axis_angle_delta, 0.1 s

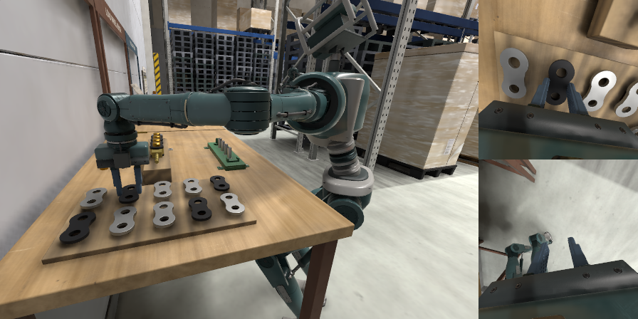R 298 -451 166, 1 0 -100, -20 -98 0, 38. L 410 593 36, 1 -1 -100, -68 -74 0, 34. Base. Camera -65 911 307, 43 -84 -33, -88 -46 4

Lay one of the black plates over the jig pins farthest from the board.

right position: 0.0 0.0 0.0
left position: 0.0 0.0 0.5; gripper: 0.0
base: 0.0 0.0 0.0
